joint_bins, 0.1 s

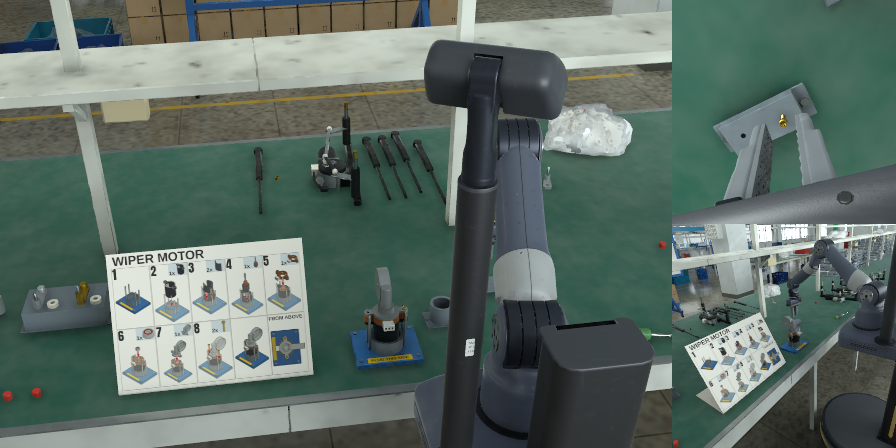R joints 10 60 66 0 54 1, 607 -92 89, 0 0 -100, 18 98 0, 22. Torso joints 571. Base. Camera -940 446 1200, 84 -10 -53, -13 -99 -2

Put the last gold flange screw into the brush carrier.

128 130 127 128 128 128 50 128 128 128 128
